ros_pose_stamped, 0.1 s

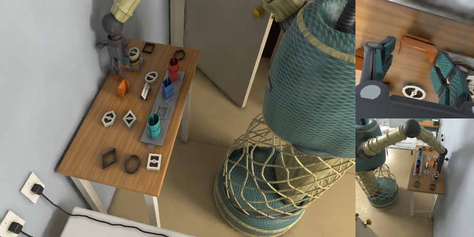R 803 -237 909, 0 0 -100, -27 -96 0, 72. Base. Camera 539 725 1811, 0 -60 -80, -100 -1 1
pose: {position: {x: 0.8027, y: -0.2373, z: 0.9094}, orientation: {x: -0.991, y: 0.135, z: -0.002, w: 0.000}}
gripper: {position: 0.0724}
base: {forward: 0.0000, left: 0.0000, turn_left: 0.000}

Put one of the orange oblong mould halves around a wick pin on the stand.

pose: {position: {x: 0.8025, y: -0.2371, z: 0.9085}, orientation: {x: -0.991, y: 0.135, z: -0.001, w: 0.000}}
gripper: {position: 0.0513}
base: {forward: 0.0001, left: 0.0000, turn_left: 0.000}
